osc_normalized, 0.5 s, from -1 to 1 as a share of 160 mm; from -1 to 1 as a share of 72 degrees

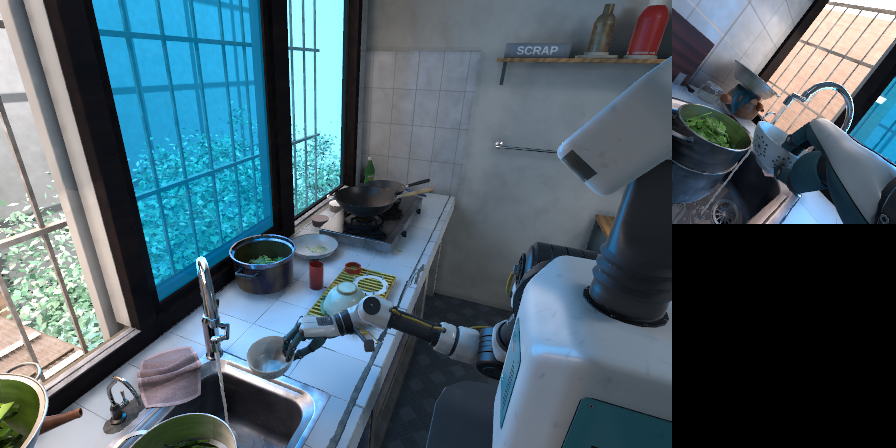R 511 -212 144, 52 41 -75, 60 46 66, 0, tips 15 40 124, 24 53 125, 6 54 126, -10 43 56, -22 42 51. Base. Camera 139 383 819, 36 -84 -41, -92 -40 2

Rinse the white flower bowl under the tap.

[0.000, 0.000, 0.000, 0.000, 0.000, 0.000, 1.00, 0.000, 0.000, 0.000, 0.000, 0.000, 0.000, 0.000, 0.000, 0.000, 0.000, 0.000, 0.000, 0.000, 0.000, 0.000, 0.000, 0.000, 0.000]
